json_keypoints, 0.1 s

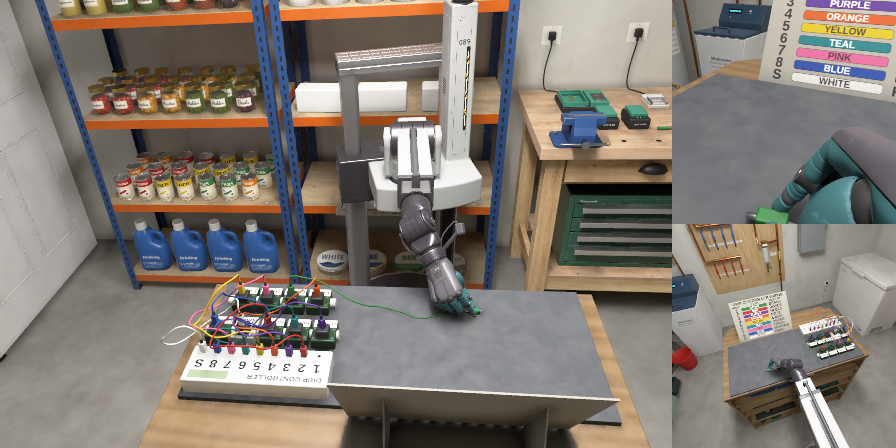R 702 8 26, 12 56 -82, 98 -21 0, 0, tips 16 39 121, 17 62 122, 7 34 80, -8 29 70, -16 30 61. Base. Camera 1678 -334 925, -84 4 -54, 9 99 -7
{"arm": {"points": [687.0, -59.2, 124.3, 691.7, 10.3, 26.1, 711.3, 6.1, 26.1], "thumb": [15.9, 39.1, 121.5], "index": [16.8, 61.6, 122.2], "middle": [6.9, 33.7, 79.6], "ring": [-7.8, 28.9, 70.2], "little": [-16.4, 29.8, 61.1]}, "base": [0.0, 0.0, 0.000]}

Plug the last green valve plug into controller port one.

{"arm": {"points": [686.7, -59.1, 124.2, 691.3, 10.3, 26.0, 711.2, 6.1, 26.0], "thumb": [17.1, 53.1, 115.4], "index": [18.8, 44.8, 117.3], "middle": [6.8, 32.6, 75.0], "ring": [-7.8, 27.7, 65.7], "little": [-15.5, 29.7, 59.6]}, "base": [0.0, 0.1, 0.000]}
